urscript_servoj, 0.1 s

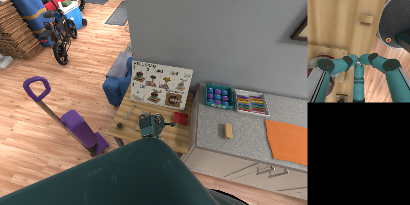R joints -78 9 93 -28 -73 -134, 215 383 97, 0 0 -100, -84 -54 0, 6, tips 0 -10 153, 10 6 152, -10 6 152. Torso joints 804. Base. Head 66 54. Camera 60 67 889, 24 54 -81, 91 -41 0
servoj([-1.3542, 0.1630, 1.6182, -0.4943, -1.2826, -2.3345])
rq_move(245)
set_thumb([0.000, -0.010, 0.153])
set_index([0.010, 0.006, 0.152])
set_middle([-0.010, 0.006, 0.152])
set_torso([0.804])
set_base([0.000, 0.000, 0.0000])
set_head([1.1496, 0.9416])

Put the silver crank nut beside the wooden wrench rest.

servoj([-1.3543, 0.1639, 1.6135, -0.4947, -1.2802, -2.3327])
rq_move(255)
set_thumb([0.000, -0.005, 0.150])
set_index([0.003, 0.001, 0.149])
set_middle([-0.004, 0.002, 0.149])
set_torso([0.779])
